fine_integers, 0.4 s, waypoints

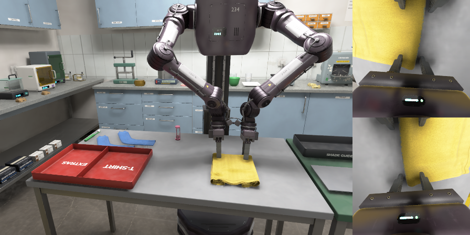R 330 -42 21, 27 2 -96, 96 -14 26, 45. L 348 74 22, 25 -9 -96, -96 13 -26, 47. Base. Camera 1246 -194 509, -95 -4 -32, -4 100 -2
33035,-4202,2094,22361,19432,3204,4483,34764,7377,2218,-19554,22598,-3508,4659,0,0,0

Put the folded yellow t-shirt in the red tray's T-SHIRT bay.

33024,-4176,2103,22351,19427,3106,4237,34731,7333,2157,-19524,22571,-3545,4158,10,2,-8
